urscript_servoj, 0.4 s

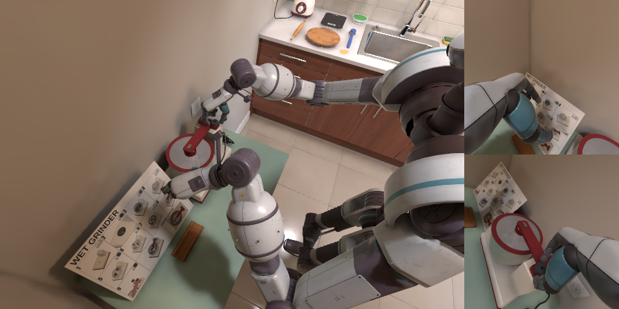R joints 45 37 -30 111 45 -82 10, 671 -162 266, 0 -2 -100, 86 51 -1, 22, tips 21 29 153, 22 88 155, 8 54 92. L joints 33 25 -18 132 -1 -106 88, 636 213 365, 49 -30 -82, -55 -84 -2, 45, tips 21 -13 153, 21 -103 155, 9 -54 93. Torso joints 552. Base. Camera 384 512 1030, 16 -56 -81, -94 -34 4
servoj([0.7820, 0.6400, -0.5304, 1.9458, 0.7893, -1.4287, 0.1720]) # right
rq_move(208) # right
set_thumb([0.021, 0.029, 0.153]) # right
set_index([0.022, 0.088, 0.155]) # right
set_middle([0.008, 0.054, 0.092]) # right
servoj([0.5703, 0.4350, -0.3094, 2.3078, -0.0129, -1.8430, 1.5380]) # left
rq_move(159) # left
set_thumb([0.021, -0.013, 0.153]) # left
set_index([0.021, -0.103, 0.155]) # left
set_middle([0.009, -0.054, 0.093]) # left
set_torso([0.552])
set_base([0.000, 0.000, 0.0000])

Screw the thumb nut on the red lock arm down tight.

servoj([0.8201, 0.6666, -0.5368, 1.8660, 1.0321, -1.3790, -0.1517]) # right
rq_move(206) # right
set_thumb([0.021, 0.028, 0.153]) # right
set_index([0.022, 0.089, 0.155]) # right
set_middle([0.008, 0.054, 0.093]) # right
servoj([0.5713, 0.4346, -0.3101, 2.3086, -0.0136, -1.8449, 1.5378]) # left
rq_move(158) # left
set_thumb([0.022, -0.013, 0.153]) # left
set_index([0.022, -0.102, 0.155]) # left
set_base([0.000, 0.000, 0.0004])
